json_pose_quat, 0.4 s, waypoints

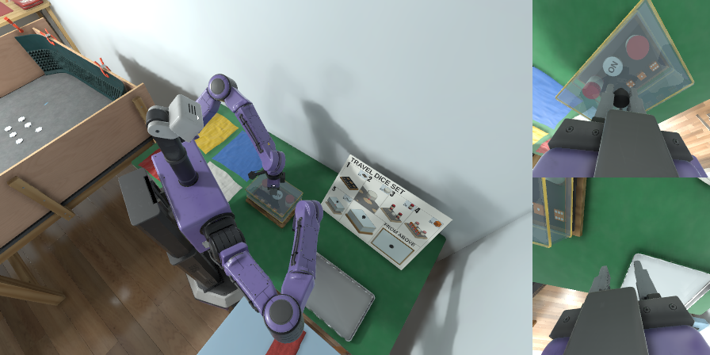R 351 -290 127, 0 0 -100, 75 -66 0, 45. L 349 -55 136, -1 0 -100, -53 -85 0, 27. Base. Camera 76 -567 1146, 23 49 -84, 87 -48 -4
{"right": {"position": [0.351, -0.290, 0.127], "rotation": [0.002, -0.910, -0.414, 0.000], "gripper": 0.045}, "left": {"position": [0.349, -0.055, 0.136], "rotation": [0.001, -0.962, 0.274, 0.007], "gripper": 0.027}, "base": [0.000, 0.000, 0.000]}

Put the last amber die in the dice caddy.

{"left": {"position": [0.349, -0.054, 0.124], "gripper": 0.020}}
